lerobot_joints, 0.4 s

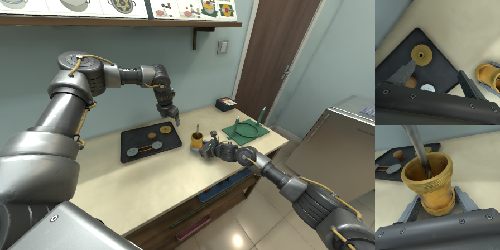R joints 61 5 -75 72 -27 -11 -120, 616 179 17, 33 83 -45, 93 -37 0, 73. L joints 114 37 -121 87 -67 5 -52, 642 360 128, 28 6 -96, -17 -98 -11, 96. Torso joints 683. Base. Camera 130 34 553, 73 31 -61, 39 -92 0
{"right_j1.pos": 60.6, "right_j2.pos": 4.5, "right_j3.pos": -75.0, "right_j4.pos": 72.4, "right_j5.pos": -27.2, "right_j6.pos": -10.8, "right_j7.pos": -120.0, "right_grip.pos": 67, "left_j1.pos": 114.3, "left_j2.pos": 37.1, "left_j3.pos": -121.2, "left_j4.pos": 86.6, "left_j5.pos": -66.5, "left_j6.pos": 5.5, "left_j7.pos": -51.7, "left_grip.pos": 87, "t1.pos": 682.9, "forward.pos": 0.0, "left.pos": 0.0, "turn_left.pos": 0.0}

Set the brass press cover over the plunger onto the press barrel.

{"right_j1.pos": 60.7, "right_j2.pos": 4.5, "right_j3.pos": -75.0, "right_j4.pos": 72.3, "right_j5.pos": -27.2, "right_j6.pos": -10.7, "right_j7.pos": -120.0, "right_grip.pos": 56, "left_j1.pos": 104.3, "left_j2.pos": 26.2, "left_j3.pos": -130.8, "left_j4.pos": 49.9, "left_j5.pos": -69.3, "left_j6.pos": 29.7, "left_j7.pos": -69.1, "left_grip.pos": 87, "t1.pos": 682.9, "forward.pos": 0.0, "left.pos": 0.0, "turn_left.pos": 0.0}
